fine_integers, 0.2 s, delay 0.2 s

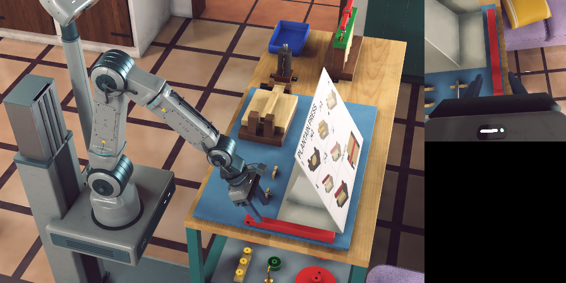R 521 10 72, 50 0 -87, -2 -100 -1, 58. Base. Camera 813 -1171 1398, -26 71 -66, 95 31 -4
52112,1045,7214,-30330,278,-8140,5832,0,0,0

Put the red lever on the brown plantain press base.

52216,651,7209,-30298,-45,-8289,5832,-3,0,-1
